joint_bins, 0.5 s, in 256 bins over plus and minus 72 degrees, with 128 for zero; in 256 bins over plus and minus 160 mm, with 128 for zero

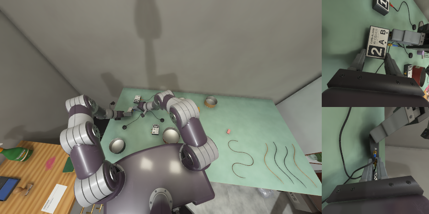R joints -12 60 48 48 116 46 -72, 571 66 56, 43 75 -50, 12 50 86, 14. L joints 12 65 19 77 77 43 76, 532 138 39, 23 -63 -74, -43 -75 50, 54. Torso joints 877. Base. Camera 14 -17 843, 54 -15 -83, -26 -97 0

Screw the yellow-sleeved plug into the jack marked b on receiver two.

128 126 135 120 125 127 99 0 128 129 127 129 128 128 128 120 128 128 128 128
